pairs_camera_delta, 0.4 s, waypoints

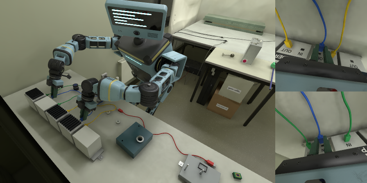R -557 25 972, -27 90 34, 81 40 -44, 16. L -314 148 844, -32 87 37, 80 46 -38, 16. Base. Camera 729, 7 -78 -62

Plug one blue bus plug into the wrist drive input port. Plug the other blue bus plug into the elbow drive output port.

R: position x=-7 y=+7 z=-1 rotation rx=+0.0 ry=-0.4 rz=-0.3 grip=-16 | L: position x=-3 y=+5 z=-3 grip=-16 | base forward=+0 left=+0 turn_left=+0.0
